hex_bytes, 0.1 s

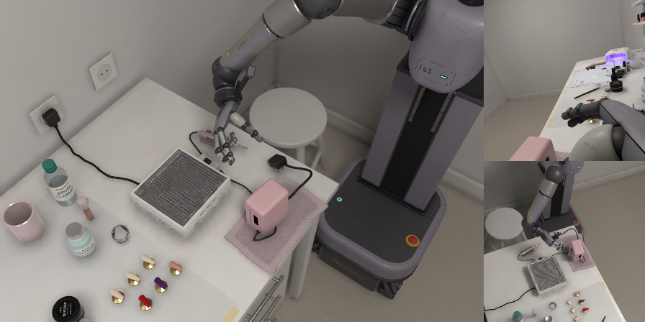R 2 845 668, 62 43 -65, -72 -1 -69, 76, tips 13 -3 105, 20 86 105, 5 86 105, -8 34 56. Camera 1029, 0 80 60, 100 1 0

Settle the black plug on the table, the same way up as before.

72374682184178A810225800800800800800800800800800800800800
